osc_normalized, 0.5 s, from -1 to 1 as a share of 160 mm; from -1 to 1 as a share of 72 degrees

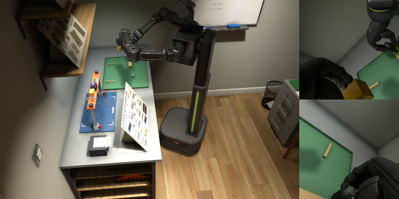R 620 -75 118, 0 0 -100, 98 22 0, 15, tips 13 24 105, 20 52 106, 5 52 105, -8 34 48, -18 34 44. L 610 86 257, 17 17 -97, -70 72 0, 25, tips 13 -19 105, 20 -56 106, 6 -57 105, -9 -35 47, -18 -35 43. Base. Camera -364 1662 1386, 30 -66 -69, -92 -40 -2

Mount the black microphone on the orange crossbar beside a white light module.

[0.135, -0.261, 0.223, 0.000, 0.000, 0.007, 1.00, 0.001, 0.007, -0.003, -0.001, -0.007, 0.000, 0.000, 0.000, 0.000, -0.003, 0.007, -0.007, -0.002, 0.008, -0.007, 0.000, -0.002, 0.000, 0.000, 0.000, 0.000, 0.76, 0.000, 0.000, 0.000, 0.000, 0.000, 0.000, 0.000, 0.000, 0.000, 0.000, 0.000, 0.000, 0.000, 0.000, 0.000, 0.000, 0.000, 0.000]
